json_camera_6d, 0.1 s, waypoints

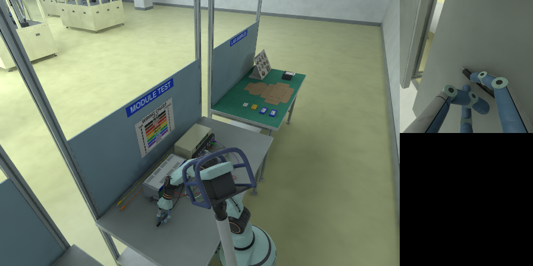R -247 538 1462, -31 95 10, 46 6 89, 26, tips 0 28 103, 15 9 146, -15 9 147. Base. Camera 1350, -1 -79 -61
{"arm": {"position": [-0.247, 0.538, 1.462], "rotation": [-0.832, -0.321, 0.453, 0.459, 0.061, 0.886], "gripper": 0.026, "thumb": [0.000, 0.028, 0.103], "index": [0.015, 0.009, 0.146], "middle": [-0.015, 0.009, 0.147]}, "base": [0.000, 0.000, 0.000]}

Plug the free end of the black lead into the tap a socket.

{"arm": {"position": [-0.248, 0.539, 1.463], "rotation": [-0.832, -0.321, 0.453, 0.459, 0.061, 0.886], "gripper": 0.026, "thumb": [0.000, 0.028, 0.102], "index": [0.015, 0.009, 0.146], "middle": [-0.015, 0.009, 0.147]}, "base": [0.000, 0.000, 0.000]}
